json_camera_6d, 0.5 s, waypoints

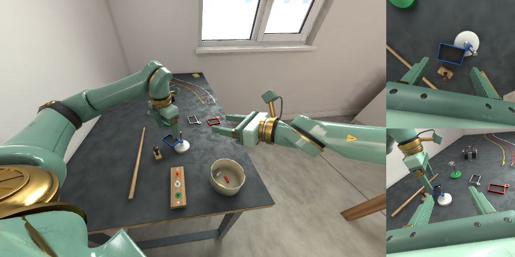R 97 -17 422, -69 -16 70, 68 -48 55, 71. L -103 6 518, 2 74 67, 74 44 -51, 83. Camera 449, 0 -76 -65
{"right": {"position": [0.097, -0.017, 0.422], "rotation": [-0.253, -0.860, -0.443, 0.676, -0.485, 0.555], "gripper": 0.071}, "left": {"position": [-0.103, 0.006, 0.518], "rotation": [0.669, -0.507, 0.543, 0.743, 0.438, -0.506], "gripper": 0.083}}

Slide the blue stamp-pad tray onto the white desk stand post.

{"right": {"position": [0.097, -0.017, 0.422], "rotation": [-0.254, -0.860, -0.443, 0.676, -0.485, 0.555], "gripper": 0.071}, "left": {"position": [-0.103, -0.013, 0.500], "rotation": [0.668, -0.505, 0.546, 0.744, 0.437, -0.506], "gripper": 0.083}}
